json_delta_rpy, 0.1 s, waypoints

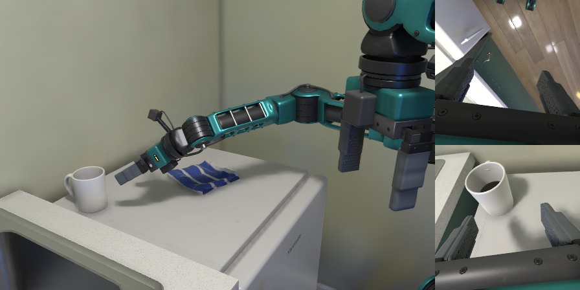R 626 -557 98, 74 -39 -54, -51 -86 -7, 94. L 346 -29 289, 0 0 -100, 0 100 0, 94. Camera 650 329 511, -25 -89 -38, -96 28 -1

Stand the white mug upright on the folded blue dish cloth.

{"right": {"position": {"x": 34.5, "y": 15.7, "z": 9.7}, "rotation": {"roll": -8.9, "pitch": -6.9, "yaw": 3.2}}, "left": {"position": {"x": -0.1, "y": 0.0, "z": 0.1}}}
